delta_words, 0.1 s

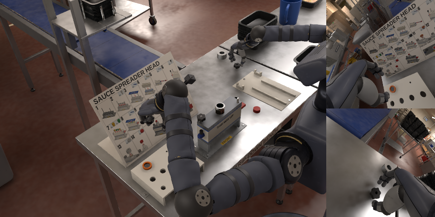R 282 1032 1503, 0 100 0, -60 0 80, 44, tips 15 17 124, 24 76 125, 6 77 125, -10 40 66, -21 39 60. L -96 822 863, 0 100 0, 79 0 -62, 44, tips 15 -17 124, 24 -76 125, 6 -76 125, -10 -40 66, -22 -39 59. Base. Camera 1070, -6 66 75, 100 9 0

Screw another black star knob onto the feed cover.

R down 13 tipaway 0 close 1t500500500i500500500m500500500r500500500l500500500 L right 0 open 1t500500500i500500500m500500500r500500500l500500500 B500500500
